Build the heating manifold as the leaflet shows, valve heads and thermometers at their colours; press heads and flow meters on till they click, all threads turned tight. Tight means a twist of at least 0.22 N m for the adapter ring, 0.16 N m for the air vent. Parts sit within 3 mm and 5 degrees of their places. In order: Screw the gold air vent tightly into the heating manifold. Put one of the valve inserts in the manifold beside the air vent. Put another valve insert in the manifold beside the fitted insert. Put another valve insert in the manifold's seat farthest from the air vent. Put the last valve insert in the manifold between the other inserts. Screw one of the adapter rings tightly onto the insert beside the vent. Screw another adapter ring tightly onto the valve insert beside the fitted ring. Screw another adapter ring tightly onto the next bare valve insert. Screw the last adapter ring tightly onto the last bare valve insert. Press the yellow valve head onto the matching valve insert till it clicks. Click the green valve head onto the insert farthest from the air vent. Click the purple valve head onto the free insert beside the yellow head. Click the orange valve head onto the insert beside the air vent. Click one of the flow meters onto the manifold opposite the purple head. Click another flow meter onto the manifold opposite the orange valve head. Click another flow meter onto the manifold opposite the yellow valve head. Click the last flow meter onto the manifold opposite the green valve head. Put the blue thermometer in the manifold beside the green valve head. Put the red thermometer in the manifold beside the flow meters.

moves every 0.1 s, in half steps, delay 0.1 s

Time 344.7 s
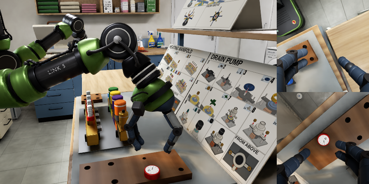C517 R507567364500600500406500533050t500466645i512533647m488533647e407533363 L427554540500600500527500596060t500539645i512462647m488462647e363535471

R498502500500500500500
hold
hold
R498520500
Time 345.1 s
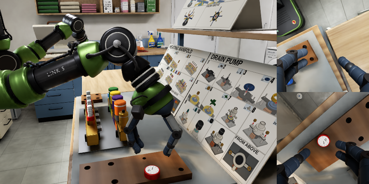C517 R506568364500600500406500534050t500466645i512533647m488533647e406533363 L427554540500600500527500596060t500539645i512462647m488462647e364535471

R498542502
R498564502
R500570500t500504500i500496500m500496500
R498562500t500505500i500495500m500495500
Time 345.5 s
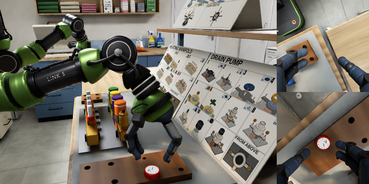C517 R506574364500600500406500534050t500466645i512533647m488533647e405533363 L427554540500600500527500596060t500539645i512462647m488462647e364535471

R498548500t500505500i500495500m500495500
R498526500t500505500i500495500m500495500
R498512500t500505500i500495500m500495500
Rt500505500i500495500m500495500
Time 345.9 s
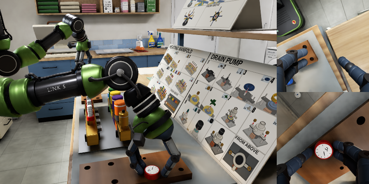C517 R507583364500600500406500534038t500472645i512527647m488527647e404533363 L427554540500600500527500596060t500539645i512462647m488462647e364535471

Rt500505500i500495500m500495500
R498502498t500501500i500499500m500494500
Rt500499500m500494500
Rt500504499i500497499m500497499
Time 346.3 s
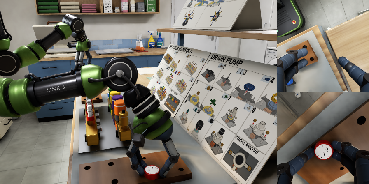C517 R506583364500600500406500534032t500475646i512525647m488524647e404533363 L427554540500600500527500596060t500539645i512462647m488462647e364535471

Rt500510497i500493498m500494498
R498488498t500515495i500490497m500491497
R498460498i500489497m500490497
R498422500
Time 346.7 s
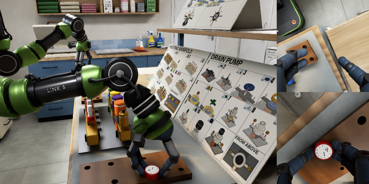C517 R507583364500600500406500534030t500477645i512524646m488523647e404533363 L427554540500600500527500596060t500539645i512462647m488462647e364535471

R498386504
R486374519
R472380546
R456408577
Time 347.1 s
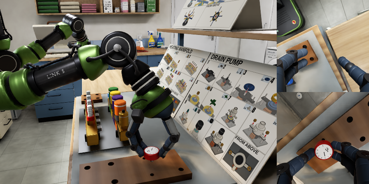C517 R506567365501600500406501534029t500477645i512524646m488523647e406533363 L427554540500600500527500596060t500539645i512462647m488462647e364535471

R442442600
R433472615502500502500
R428486623
R428492625
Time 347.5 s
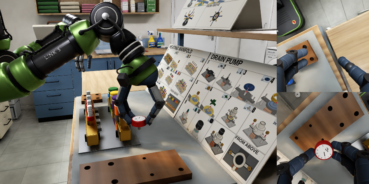C517 R498555380501600500406501534029t500477645i512524646m488523646e404533366 L427554540500600500527500596060t500539645i512462647m488462647e364535471

R428494625
R428494625502500502500
R428494625
R428494623
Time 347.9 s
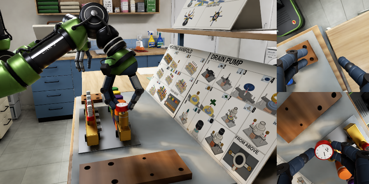C517 R486554401500600500406500534029t500477645i512524646m488523647e401534368 L427554540500600500527500596060t500539645i512462647m488462647e364535471

R428492623
R428492623
R428492625502500504500
R428494625
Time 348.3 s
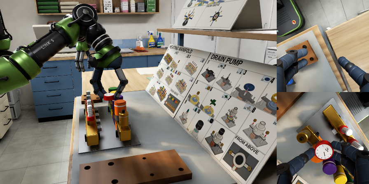C517 R474553422500600500406500534029t500477645i512524646m488523647e401533373 L427554540500600500527500596060t500539645i512462647m488462647e364535471

R428494623
R428494623
R428492623
R428492623
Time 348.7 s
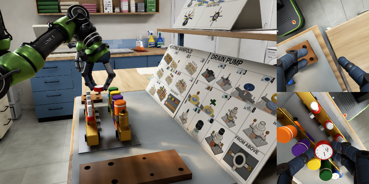C517 R462552443499600500406499534029t500477645i512524646m488523647e403531383 L427554540500600500527500596060t500539645i512462647m488462647e364535471

R428492623
R433506613
R442532600
R456554571
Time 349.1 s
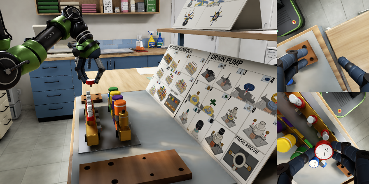C517 R449552467498600500406498534029t500477645i512524646m488523647e403526398 L427554540500600500527500596060t500539645i512462647m488462647e364535471

R475566538
R489556513
R496534500
hold
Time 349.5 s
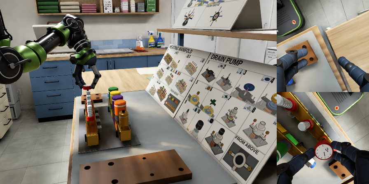C517 R445562474498600500406498534029t500477645i512524646m488523647e402525400 L427554540500600500527500596060t500539645i512462647m488462647e364535471

hold
hold
hold
R502510496502500500500
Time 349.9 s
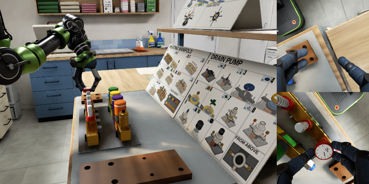C517 R445563474498600501406498534029t500477645i512524646m488523647e402526400 L427554540500600500527500596060t500539645i512462647m488462647e364535471

R502522494
R502532494
R500532496t500511497m500489497
R498530498
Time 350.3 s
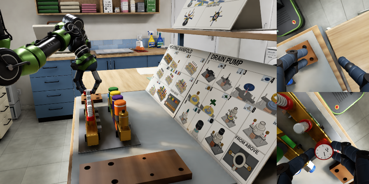C517 R445566474498600501406497534029t500477645i512524646m488523647e402526399 L427554540500600500527500596060t500539645i512462647m488462647e364535471

R498526498
R498520498
hold
hold
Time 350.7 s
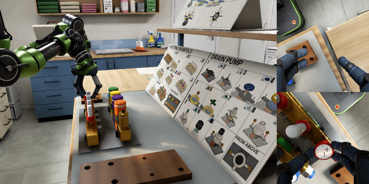C517 R445571474498600501406497534029t500477645i512524646m488523646e401526398 L427554540500600500527500596060t500539645i512462647m488462647e364535471

hold
Rt500506499i500494499m500495499
R498498498t500501500i500499500m500499500
Rt500499500i500502500m500501500
R498492498t500497500i500503500m500503500
R498470498t500496500i500504500m500504500
R500442494t500500499i500499500m500500499
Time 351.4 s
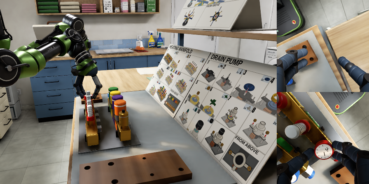C517 R445571474498600501406497534035t500474645i512527647m488526647e401526398 L427554540500600500527500596060t500539645i512462647m488462647e364535471

R507412483t500493500i500507500m500507500
R519400461500502500500t500484500i500515500m500515500
R536422431500504500500t500484501m500516500
R550454402498506500500t500489500
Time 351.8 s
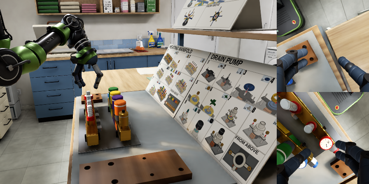C517 R447557470498600502406497534055t500464645i512536647m488536647e402526398 L427554540500600500527500596060t500539645i512462647m488462647e364535471

R560484382498506500500
R564496377498506500500
R564500375i500501500
R564500377500506498500
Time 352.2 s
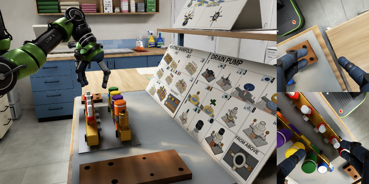C517 R457554452498600502407497537069t500456645i512542647m488543646e403529389 L427554540500600500527500596060t500539645i512462647m488462647e364535471

R564500377498506498500
R564500377498506498500
R564500375498506498500
R564500375
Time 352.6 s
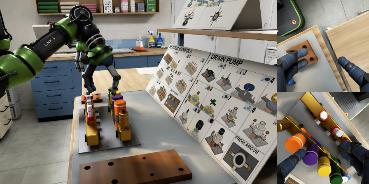C517 R469554431498600501408498540069t500456645i512542647m488543646e402532378 L427554540500600500527500596060t500539645i512462647m488462647e364535471

R564500377498506498500
R564500377498506498500
R564500377498506498500
R564500377500506498500
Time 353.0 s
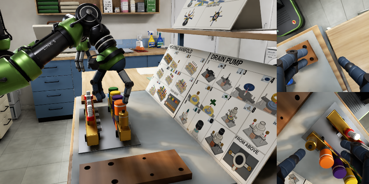C517 R480554410499600501410498543069t500456645i512542647m488543646e401533371 L427554540500600500527500596060t500539645i512462647m488462647e364535471

R564500375
R564498377498506498500
R564498377498506500500
R564500377498506500500
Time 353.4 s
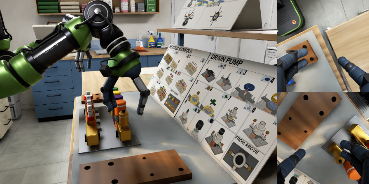C517 R492554387499600501411498546069t500456645i512542647m488543646e404533367 L427554540500600500527500596060t500539645i512462647m488462647e364535471

R564500377498506498500
R564500377
R562498377498506498500
R564498377498506498500
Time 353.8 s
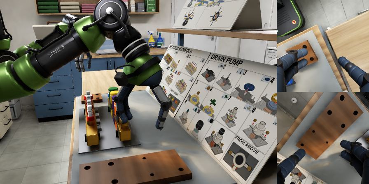C517 R504554366499600501413499549069t500456645i512542647m488543646e410532364 L427554540500600500527500596060t500539645i512462647m488462647e364535471

R564500379498506498500
R562500383498506498500
R552498400
R538498423
